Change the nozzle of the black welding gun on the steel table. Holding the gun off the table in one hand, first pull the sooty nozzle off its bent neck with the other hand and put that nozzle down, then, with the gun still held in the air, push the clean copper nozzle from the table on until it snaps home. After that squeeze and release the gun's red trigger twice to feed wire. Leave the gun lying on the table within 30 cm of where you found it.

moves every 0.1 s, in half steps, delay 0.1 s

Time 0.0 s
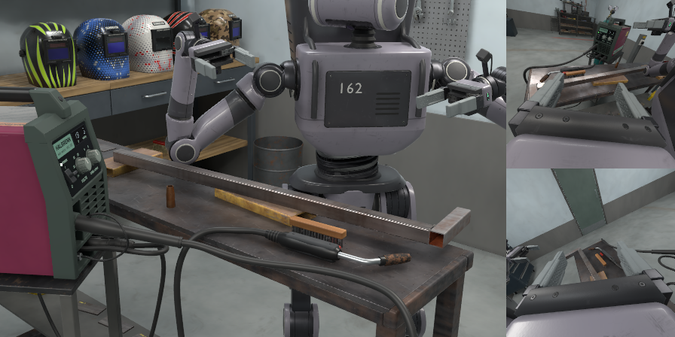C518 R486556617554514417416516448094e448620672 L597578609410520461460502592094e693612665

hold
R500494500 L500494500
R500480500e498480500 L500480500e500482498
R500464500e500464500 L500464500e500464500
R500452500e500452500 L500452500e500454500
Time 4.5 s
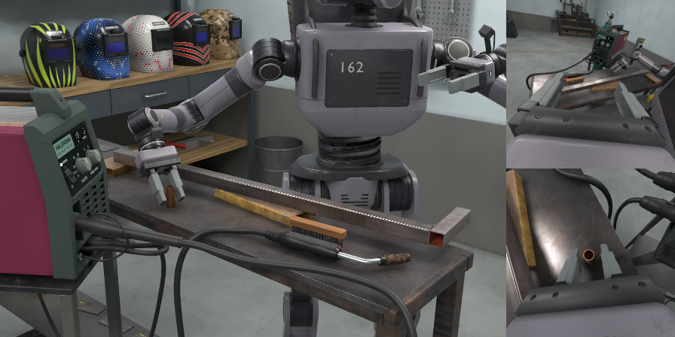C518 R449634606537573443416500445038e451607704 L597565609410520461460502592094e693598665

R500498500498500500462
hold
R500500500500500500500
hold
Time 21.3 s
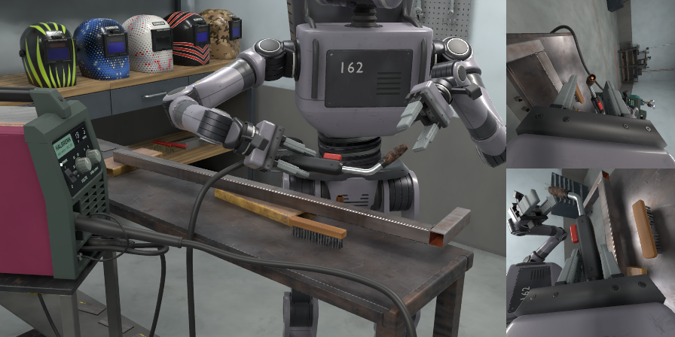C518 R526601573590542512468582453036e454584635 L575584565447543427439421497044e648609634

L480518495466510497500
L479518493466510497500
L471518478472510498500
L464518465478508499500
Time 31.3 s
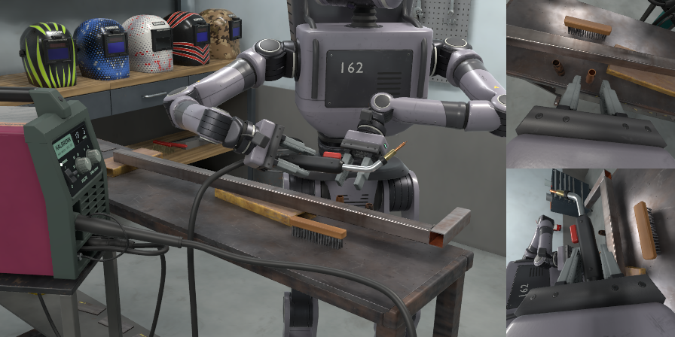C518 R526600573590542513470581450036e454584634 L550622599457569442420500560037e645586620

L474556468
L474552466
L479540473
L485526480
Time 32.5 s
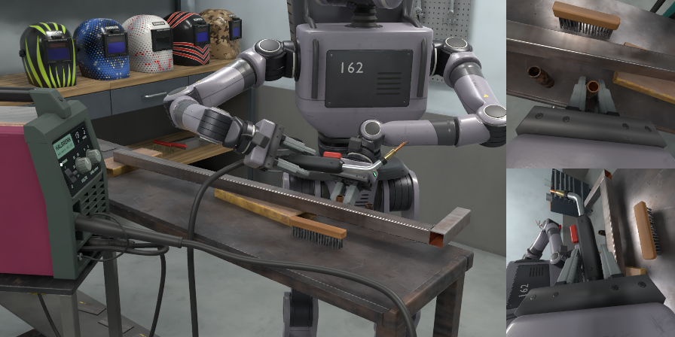C518 R526600573590542513470581450036e454584634 L543636590457570442420500560020e639592621

hold
L500492500
L502464500500500502500
L504430499497502504500e512464487
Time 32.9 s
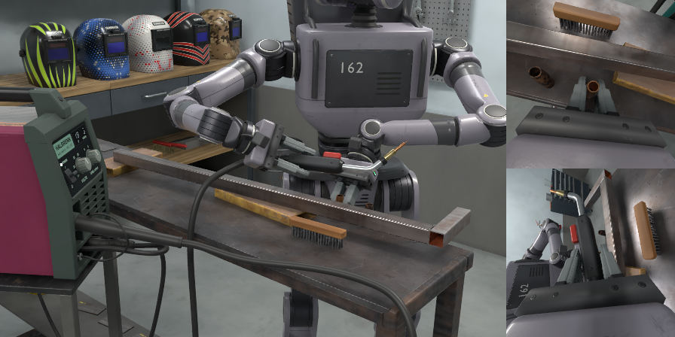C518 R526600573590542513470581450036e454584634 L543635590457570443420500560020e639592621

L517414490494506511500e540456489
L533414480491510521500e568468501
L546432474488514527500
L550450470486516530500
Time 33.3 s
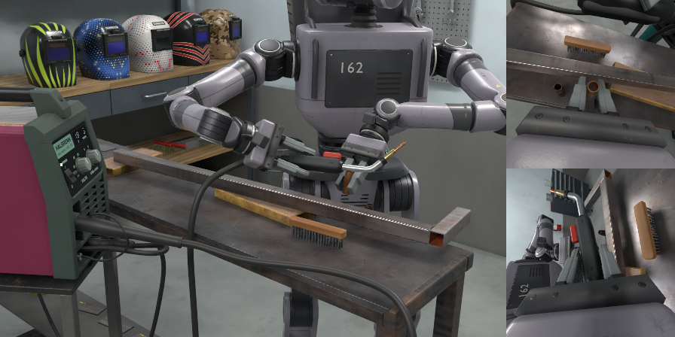C518 R526600573590542513470581450036e454584634 L547618587447562442423494564020e647585620

L553460469486516532500
L555462469485516534500
L556460471485516534500
L556460471486516532500e566512549
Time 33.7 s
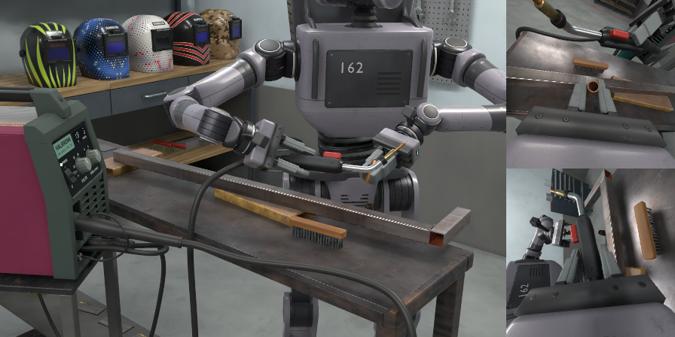C518 R526600573590542513470581450036e454584634 L558609580428542444434484573020e666586627

L556460471486516532500e554510546
L556460473486516532500e548494537
L556458471485514534500
L556456471485514534500
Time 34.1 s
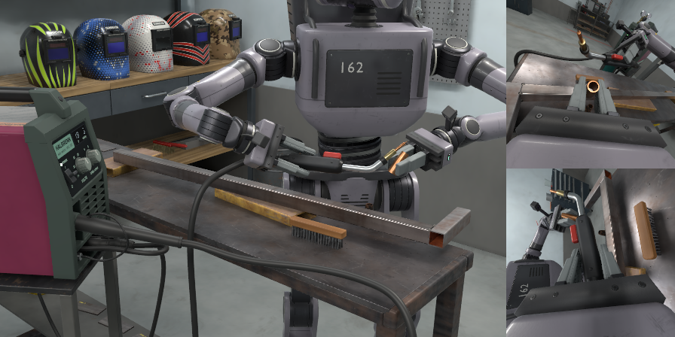C518 R526600573590542513470581450036e454584634 L570601574415518450447477582020e679587636

L558456471485516534500
L556458475486516530500
L545466484489512525500
L530476490492508517500
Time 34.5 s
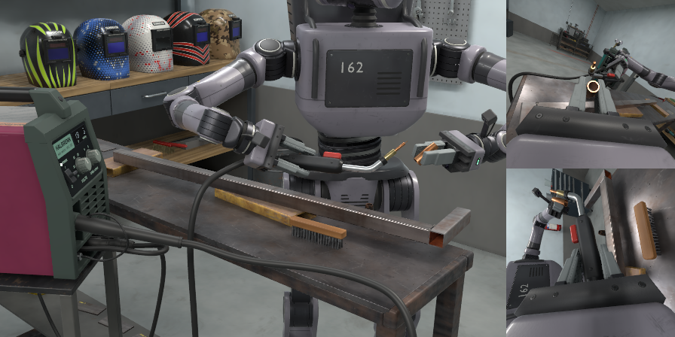C518 R526600573590542513470581450036e454584634 L582593568409493459462475589020e683576637

L515488496
hold
hold
hold
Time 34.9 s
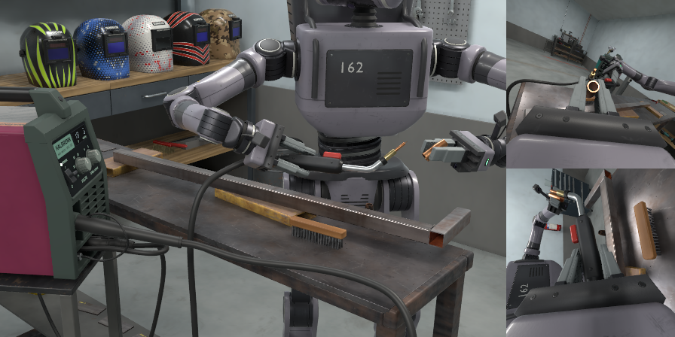C518 R526600573590542513470581450036e454584634 L584591566408487462466475590020e683576637

hold
L500498502500500502500
hold
hold
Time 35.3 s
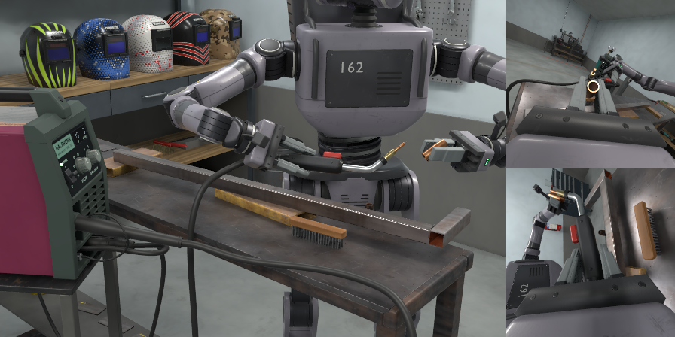C518 R526600573590542513470581450036e454584634 L584591567409487462466475590020e683576637

hold
L479472493498500500500
L458448484496498499500
L442448480
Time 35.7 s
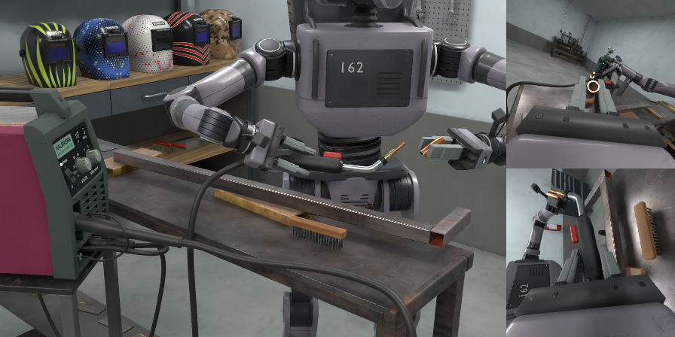C518 R526600573590542513470581450036e454584634 L581587565409486462466475591020e682576636

L442470480498496498500
L452494483
L461516491500500500500
L471524494502500502500
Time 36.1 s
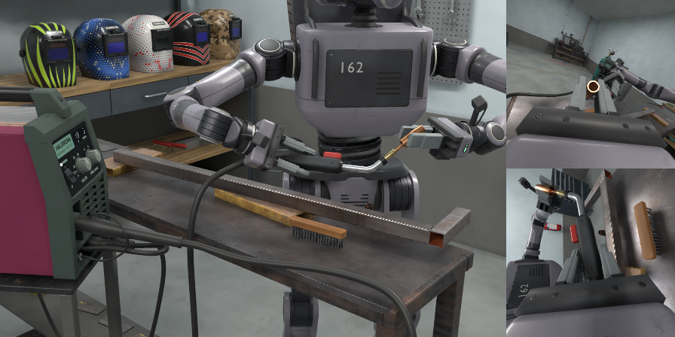C518 R526600573590542513470581450036e454584634 L570583562409487460464477590020e675575630

L474522495503500504500
L475522493509496505500
L473522492515494506500
L472522496523488507500
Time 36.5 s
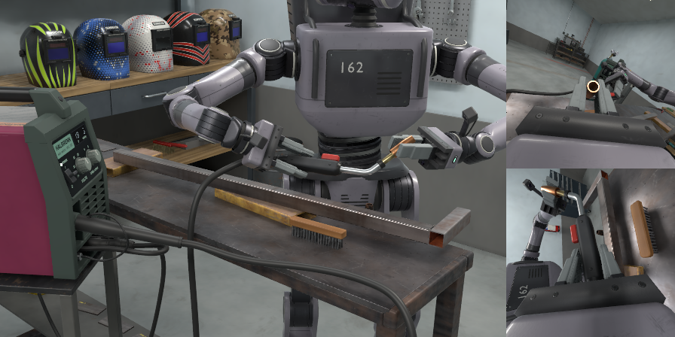C518 R524601572589543512467581451036e454583634 L565587559411486458462472588020e670580628

L474518499529484508500
L476518501531482506500
L476518501533482506500e448618539
L477518503533482506500e429620547
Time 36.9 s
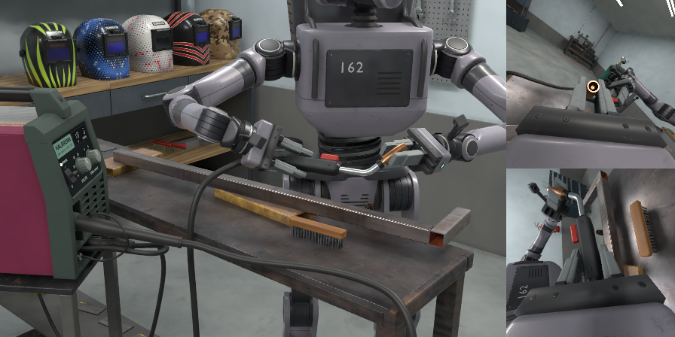C518 R524601573589543512467581451036e453583634 L562590558417492445454454576020e666594631

L480516501533482508500e415602545
L481516504533482506500
L481516504531482506500
L481512504526488505500
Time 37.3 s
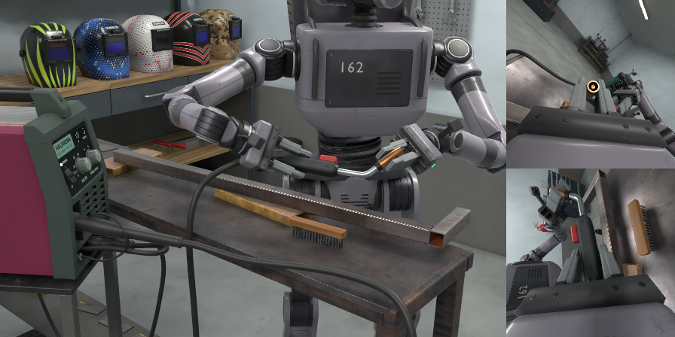C518 R523601573589544512467581452036e453583635 L561592557427502432446436555020e651615641

L481510504520492505500
hold
L485506508506500501500
L494494511503498496500
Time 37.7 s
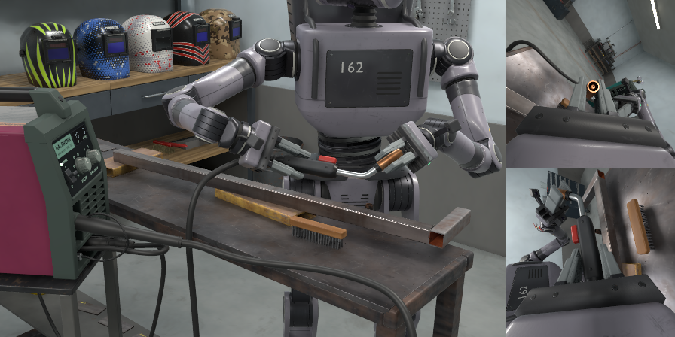C518 R523601572589544512466581452036e453583635 L561593556431508428445430545020e643620644

L506484515499494492500
L512480516497494492500
L513482512497494492500
L509488507
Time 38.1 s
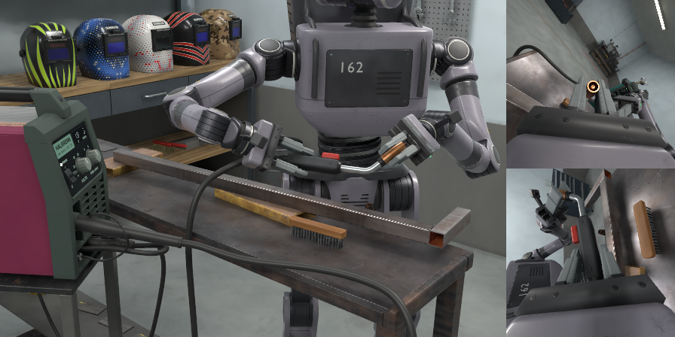C518 R525600573590541514471581450036e454584634 L563590559435510425440433544020e642621645

hold
hold
L502496502
hold
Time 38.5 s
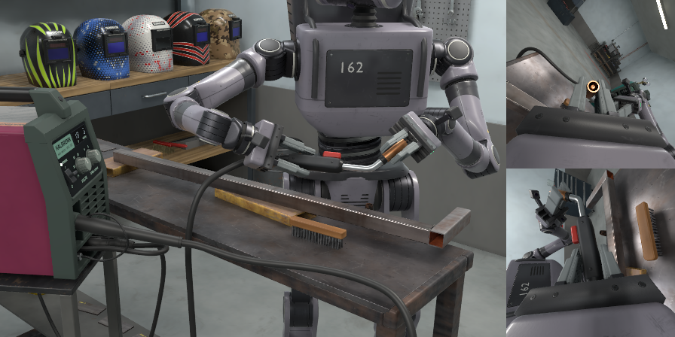C518 R526600573591540514472582449036e454584634 L564589559435510424439434543020e642621645

hold
L498500500500500500500
L494506497502502502516
L492506499
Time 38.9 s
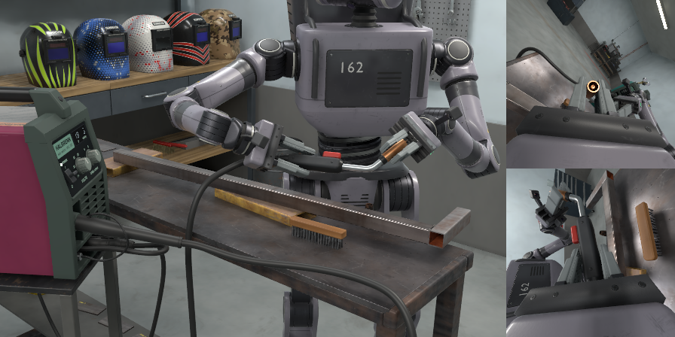C518 R525600573591540514471582450036e454584634 L563589559435510425439434543020e642621645

L496504501500502502500
hold
hold
hold
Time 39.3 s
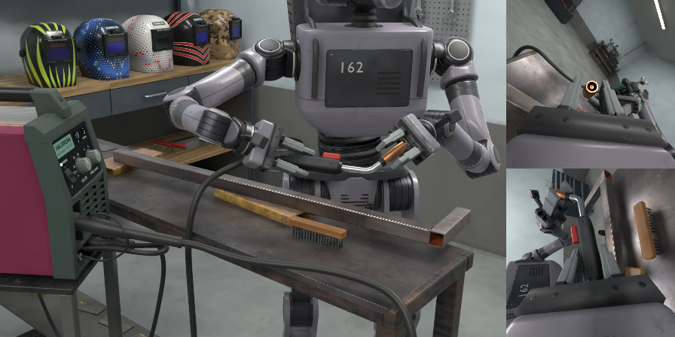C518 R525600573590541513470581450036e454584634 L563590558434509425440433544036e642621645

L502500502
L516496518
L531494538500500498491
L521500555506504497500e534506519
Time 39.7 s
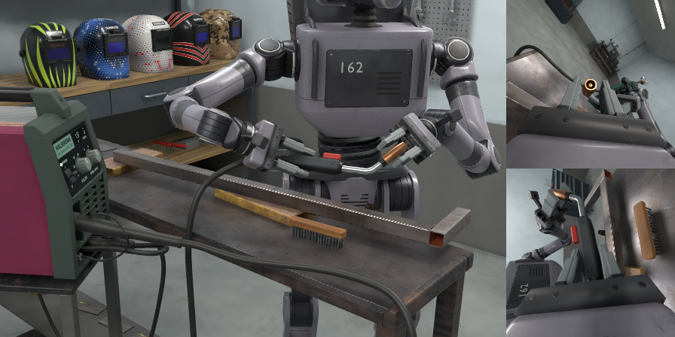C518 R525600573590541514470581450036e454584634 L565590561434510425440433544036e643622646

L494510562515510494500
L462514555521514491500
L440512544526516489500
L429500535528516490500
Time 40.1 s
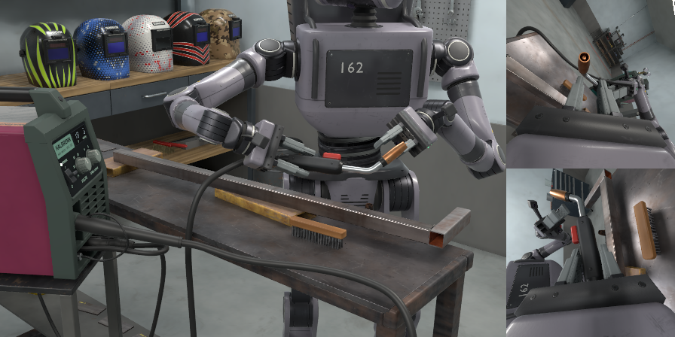C518 R526600573590541514470581450036e454584634 L562592572430522432440431541027e647622648

L431488533528516490500
L437472532526516489500
L443464531526516489500
L456466524521514491500
